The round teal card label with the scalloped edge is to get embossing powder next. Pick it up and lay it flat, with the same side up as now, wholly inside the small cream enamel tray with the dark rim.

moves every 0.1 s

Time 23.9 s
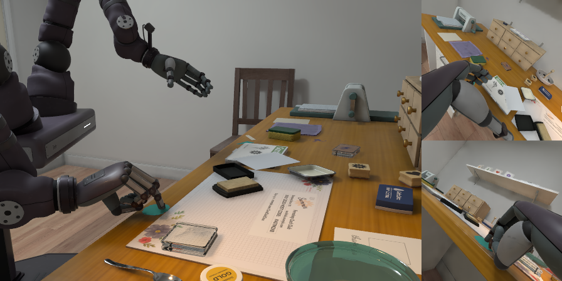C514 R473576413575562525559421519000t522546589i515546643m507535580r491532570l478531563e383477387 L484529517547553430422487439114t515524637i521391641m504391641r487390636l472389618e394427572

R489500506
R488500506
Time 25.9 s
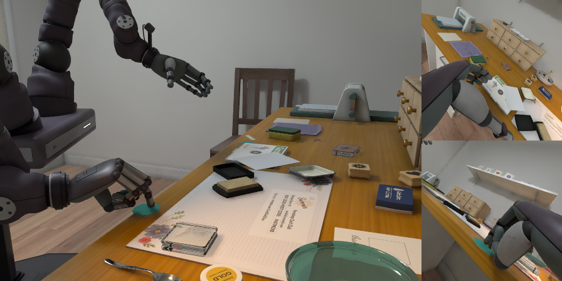C514 R469574414575562525559421519000t522546589i516541640m507535580r491532570l478531563e382474388 L484529517547553430422487439114t515524637i521391641m504391641r487390636l472389618e394427572

R489491502i500504502
R483494503
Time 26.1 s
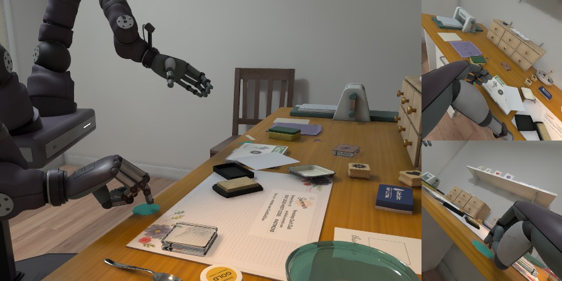C514 R468573414575562525559421519000t522546589i516543641m507535580r491532570l478531563e381473389 L484529517547553430422487439114t515524637i521391641m504391641r487390636l472389618e394427572

R478498503i500502502
R476501504i499502501
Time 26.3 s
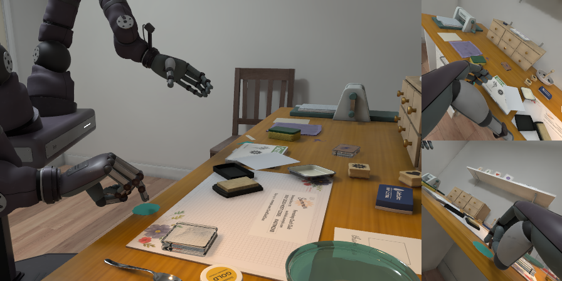C514 R466572415575562525559421519000t522546589i516544642m507535580r491532570l478531563e380471389 L484529517547553430422487439114t515524637i521391641m504391641r487390636l472389618e394427572

R478502503i499502502
R482502503i499502501
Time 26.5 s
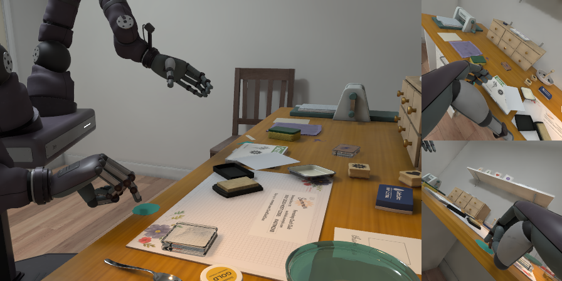C514 R461572415575562524559421519000t522546589i515546644m507535580r491532570l478531563e378471389 L484529517547553430422487439114t515524637i521391641m504391641r487390636l472389618e394427572

R488501502i500501501
hold
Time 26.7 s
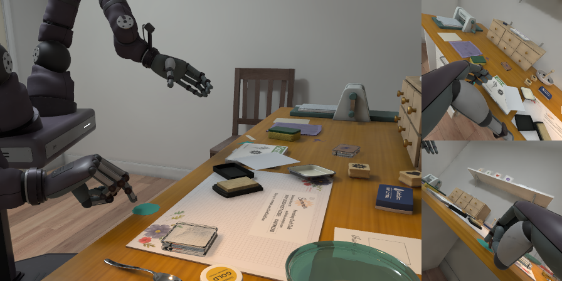C514 R458573415575562524559421519000t522546589i515547644m507535580r491532570l478531563e377471389 L484529517547553430422487439114t515524637i521391641m504391641r487390636l472389618e394427572

hold
Ri500499500
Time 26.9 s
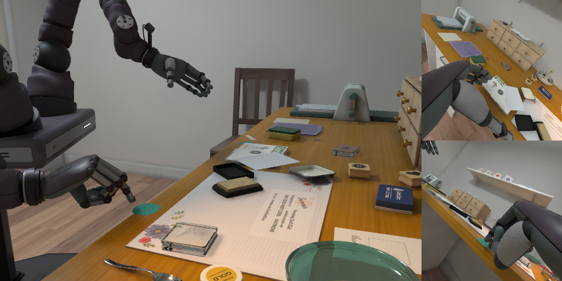C514 R458573416575562525559421519000t522546589i515547645m507535580r491532570l478531563e377471389 L484529517547553430422487439114t515524637i521391641m504391641r487390636l472389618e394427572

R499499501
Ri500498499
Rt500499500i500497498
Rt500500507i500506501
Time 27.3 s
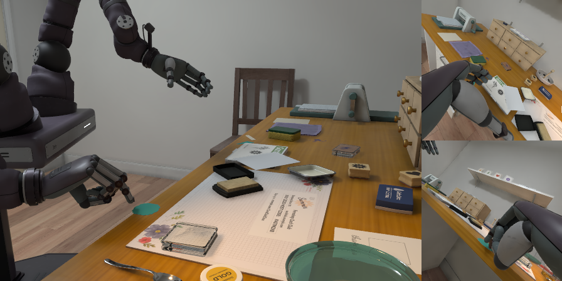C514 R458573416575562525559421519000t522546589i515546644m507535580r491532570l478531563e377471389 L484529517547553430422487439114t515524637i521391641m504391641r487390636l472389618e394427572

Rt498491531i499523504
Rt492468547i497548503
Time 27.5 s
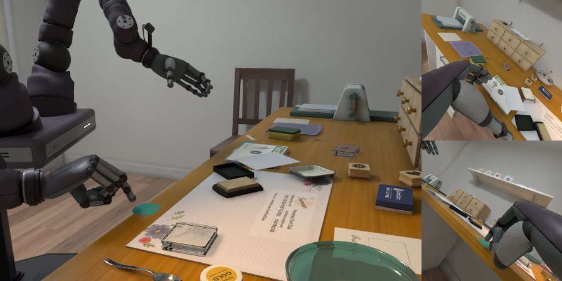C514 R458573416575562525559421519000t520546601i515555646m507535580r491532570l478531563e377471389 L484529517547553430422487439114t515524637i521391641m504391641r487390636l472389618e394427572

Rt493437538i499556497
Rt497441515i501539495
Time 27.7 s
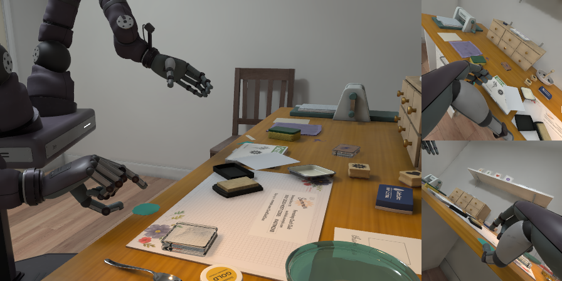C514 R458573416575562525559421519037t514512639i513593647m507535580r491532570l478531563e377471389 L484529517547553430422487439114t515524637i521391641m504391641r487390636l472389618e394427572

Rt501466500
Rt501488497i501504498
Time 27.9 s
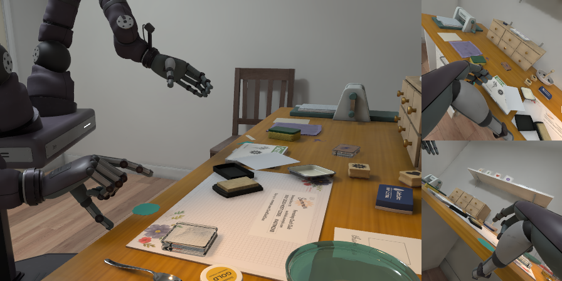C514 R458573416575562525559421519078t515480639i514610643m507535580r491532570l478531563e377471389 L484529517547553430422487439114t515524637i521391641m504391641r487390636l472389618e394427572

Rt501496499
hold
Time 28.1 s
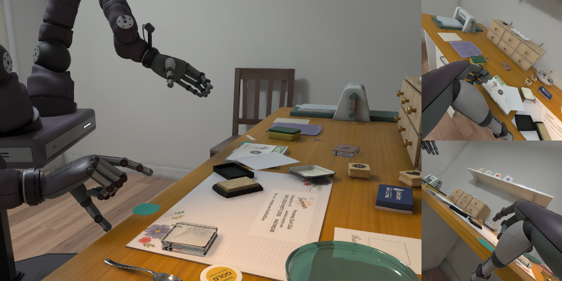C514 R458573416575562525559421519081t515477638i514610642m507535580r491532570l478531563e377471389 L484529517547553430422487439114t515524637i521391641m504391641r487390636l472389618e394427572

Ri500500499
hold
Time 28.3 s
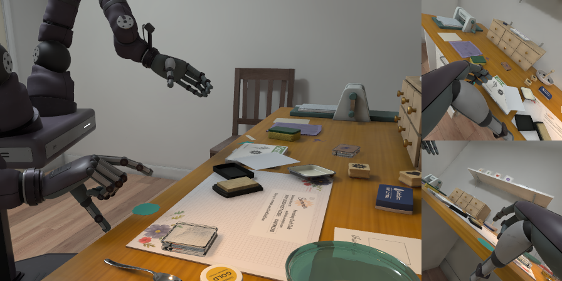C514 R458573416575562525559421519082t516476637i515610642m507535580r491532570l478531563e377471389 L484529517547553430422487439114t515524637i521391641m504391641r487390636l472389618e394427572

Rt500507502i501491498
R499500501t499511502i500487499
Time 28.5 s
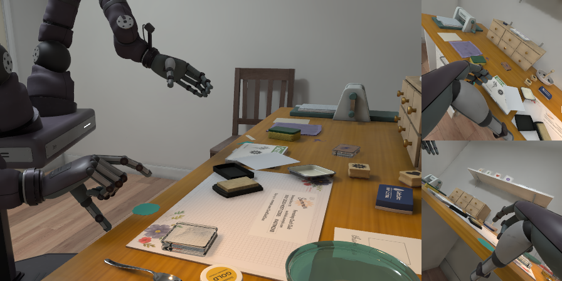C514 R458573416575562525559421519078t516478638i515607641m507535580r491532570l478531563e377471389 L484529517547553430422487439114t515524637i521391641m504391641r487390636l472389618e394427572

R499501501t499511501
R499502501t500512500i500488500
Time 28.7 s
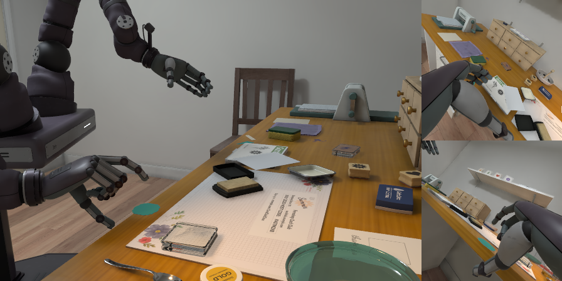C514 R458573416575562525559421519063t515488639i515597641m507535580r491532570l478531563e377472389 L484529517547553430422487439114t515524637i521391641m504391641r487390636l472389618e394427572

R500502501t500511500i500488500
R500502501t500511500i500488500
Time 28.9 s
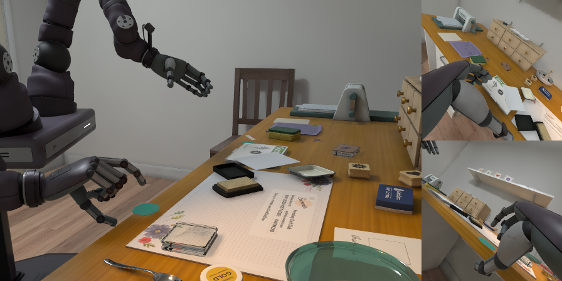C514 R458574416575562525559421519053t515494640i515590641m507535580r491532570l478531563e377472388 L484529517547553430422487439114t515524637i521391641m504391641r487390636l472389618e394427572

R500502501t500512500i500488500
R500502501t500512500i500488500
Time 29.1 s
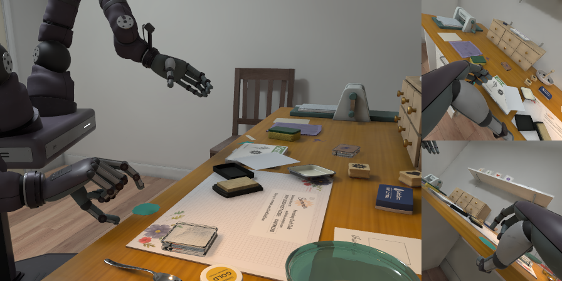C514 R458574416575562525559421519042t515501640i515582641m507535580r491532570l478531563e377473388 L484529517547553430422487439114t515524637i521391641m504391641r487390636l472389618e394427572

R500502501t500510500i500488500
Rt500507500i500488500
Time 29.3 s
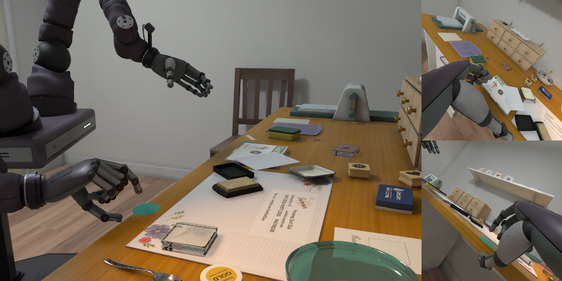C514 R458575416575562525559421519031t515509640i515574641m507535580r491532570l478531563e377473388 L484529517547553430422487439114t515524637i521391641m504391641r487390636l472389618e394427572

R500501500t500504500i500488500
R501501500t500504500i500488500
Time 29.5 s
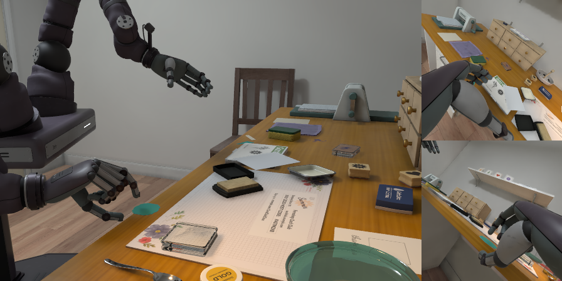C514 R458575416575562525559421519022t515513640i515564641m507535580r491532570l478531563e377474388 L484529517547553430422487439114t515524637i521391641m504391641r487390636l472389618e394427572

R501502501t500506500i500494500
R501501501t500507500i500495500
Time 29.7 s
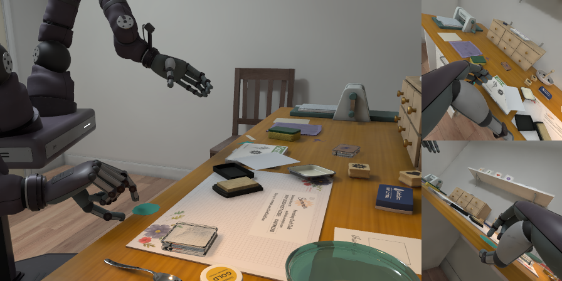C514 R459576416575562525559421519016t515517640i515560641m507535580r491532570l478531563e377474388 L484529517547553430422487439114t515524637i521391641m504391641r487390636l472389618e394427572

R501501501t500511500
R501501501t500501500i500496499
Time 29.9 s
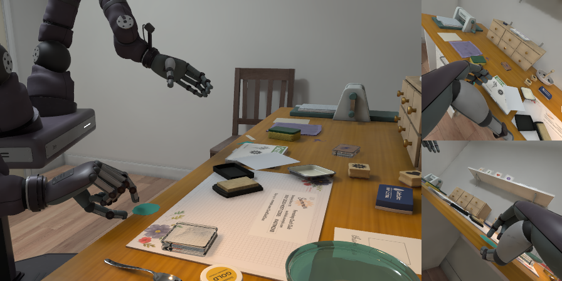C514 R459576416575562525559421519009t515523640i515558641m507535580r491532570l478531563e377474388 L484529517547553430422487439114t515524637i521391641m504391641r487390636l472389618e394427572

R502501501t500501500i500499500
R502500501t500502499i500498499
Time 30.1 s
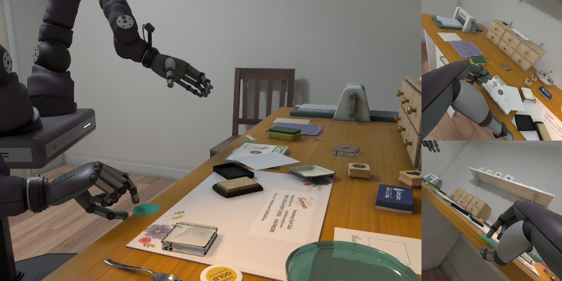C514 R459576416575562525559421519010t515521640i515557641m507535580r491532570l478531563e378475387 L484529517547553430422487439114t515524637i521391641m504391641r487390636l472389618e394427572

R502500501t501508499i501493498m500500498r500500498l500501499
R502500501t500505500i500499500m500501500r500499500l500501500
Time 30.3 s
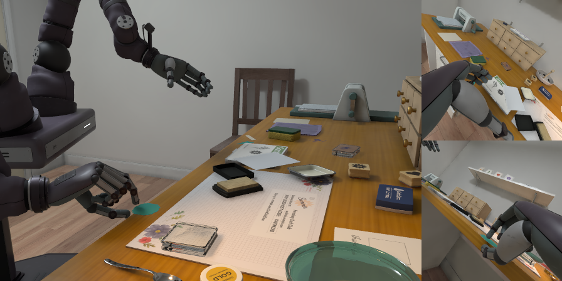C514 R460576416575562525559421519003t515526639i516553639m507535578r491532569l478532562e378475387 L484529517547553430422487439114t515524637i521391641m504391641r487390636l472389618e394427572

R502500501t500503499i500497499m500501500r500500499
R502499501t500500501i500504501m500500501r500500501l500500501
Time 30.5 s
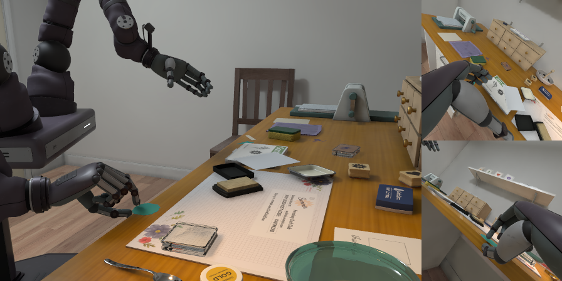C514 R460577416575562525559421519002t515528639i515554640m507535579r491532569l478532562e378475387 L484529517547553430422487439114t515524637i521391641m504391641r487390636l472389618e394427572

R502499501i500503501
R502499501
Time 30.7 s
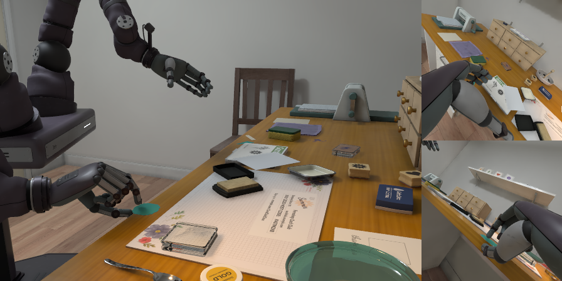C514 R461577416575562525559421519004t515527640i516557641m507535580r491532570l478532563e378475387 L484529517547553430422487439114t515524637i521391641m504391641r487390636l472389618e394427572

R502499501
R502498501
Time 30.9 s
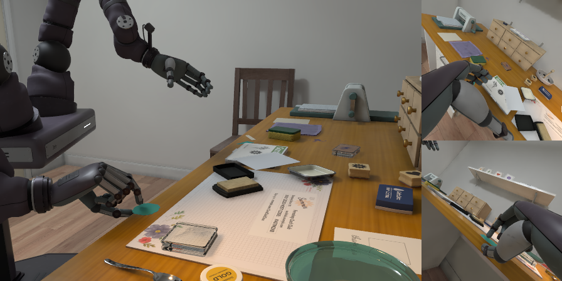C514 R461577416575562525559421519004t515527640i515557641m507535580r491532570l478532563e379476387 L484529517547553430422487439114t515524637i521391641m504391641r487390636l472389618e394427572

R502498501
R502498501
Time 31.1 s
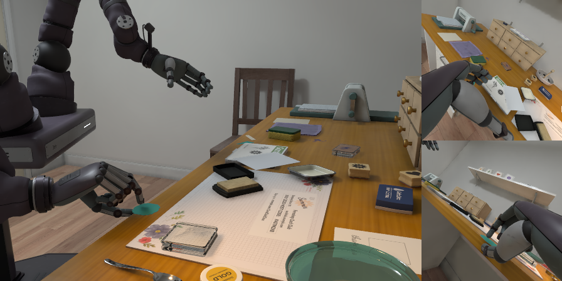C514 R462577416575562525559421519004t515527640i515557641m507535580r491532570l478532563e379475387 L484529517547553430422487439114t515524637i521391641m504391641r487390636l472389618e394427572

R502499501
R502499501
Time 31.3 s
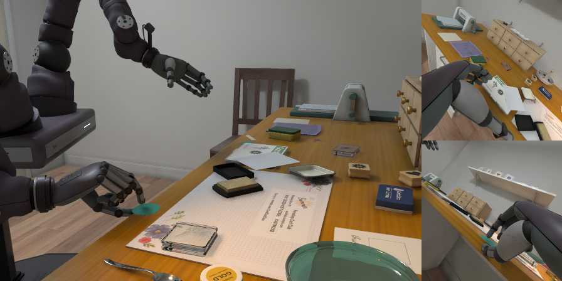C514 R462576416575562525559421519004t515527640i515557641m507535580r491532570l478532563e379475387 L484529517547553430422487439114t515524637i521391641m504391641r487390636l472389618e394427572

R502499501
R502499501
